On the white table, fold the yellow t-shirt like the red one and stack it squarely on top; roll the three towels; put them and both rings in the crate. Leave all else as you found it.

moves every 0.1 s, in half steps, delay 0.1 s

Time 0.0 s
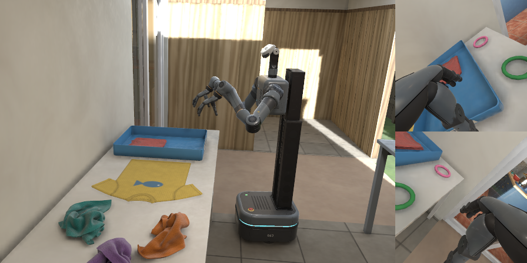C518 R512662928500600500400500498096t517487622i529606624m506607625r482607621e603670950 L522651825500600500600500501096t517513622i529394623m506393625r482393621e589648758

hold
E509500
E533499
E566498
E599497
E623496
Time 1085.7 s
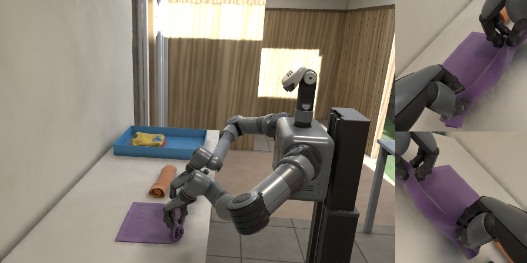C518 R488688582512599499403511479000t519544621i525561625m506560625r487553621e553625667 L486687541512599499593488466005t519460622i525439625m506439625r487446621e537620449

R470500503497502472500 L466502502497500472500t502472486
R468500501497502472500t503525487 L466502504499502472500
R470502503497502472500 L468500503499502472500
R472502503497502472500 L470502501497500472500
R472508503497500472500 L470508503497500472500m500512495
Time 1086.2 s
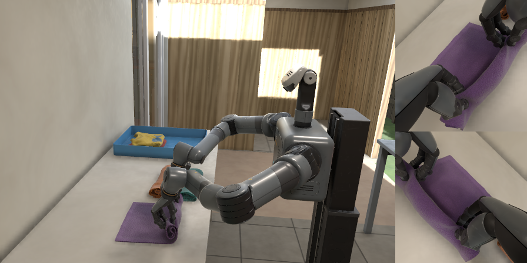C518 R482688583537593497409536480000t519543621i525560625m506560625r487553621e544622660 L478687542537593497586464465005t519460622i525439625m506439625r487446621e528618457

R472514503497500472500 L470514503497502474500
R472518503497502474500 L472518503499502474500
R472518503497502474500 L472518501499500472500
R472518503497500472500 L472518501497500472500
R474518503497500474500 L474516503497502476500
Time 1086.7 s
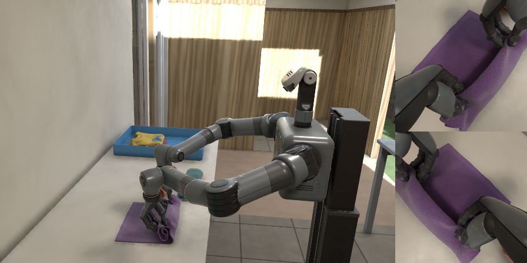C518 R475692583560580494421558480000t519543621i525560625m506560625r487553621e536624648 L471691542560580495574442465005t519461622i525440625m506439625r487446621e521621470

R484512502500500484500 L482510502498502486500
hold
hold
Li498521491
hold
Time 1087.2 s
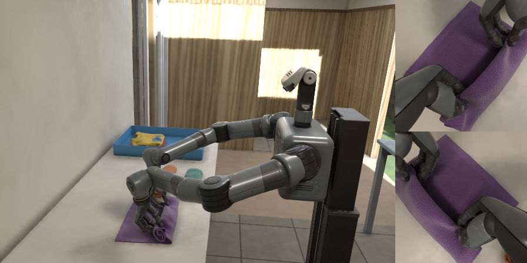C518 R472694584569572494429567479000t519543621i525560625m506560625r487553621e532625639 L468693543569572493566433465005t519461622i525440625m506440625r487446621e518623479

hold
R500500500
hold
hold
L500500500500500498500
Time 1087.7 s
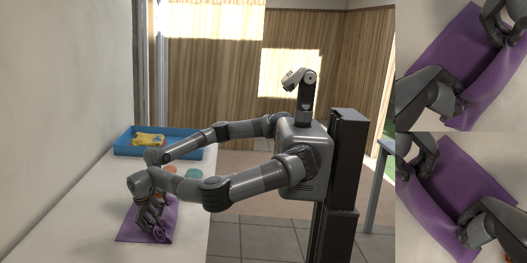C518 R472694584569572494429567479000t519543621i525560625m506560625r487553621e532625639 L468693543569572493566434466005t519461622i525440625m506440625r487446621e518623479

hold
L500500500
hold
hold
hold
hold
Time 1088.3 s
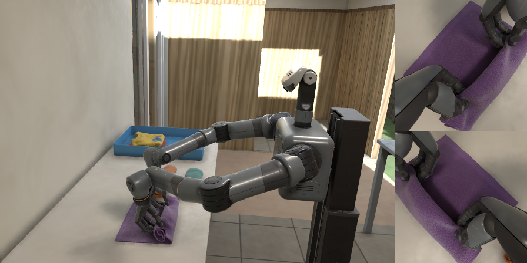C518 R472693584569572494429567479000t519543621i525560625m506560625r487553621e532625639 L468693543569572493566433466005t519461622i525440625m506440625r487446621e518623479

hold
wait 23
R504504500499498508500 L506504499501498508500
R504508500500496516500m500488495e511496527 L510508499502496516500t502473487i498520492m500511496
R502504502502498520500t501518492i499483494m500490497r500501500 L508504499502498520500t501479491i499516494m500509497e512490464
R498496500502500522500t499503499i499493498m500496499r500505500 L500498500502500522500t501482493i499515495m500508497
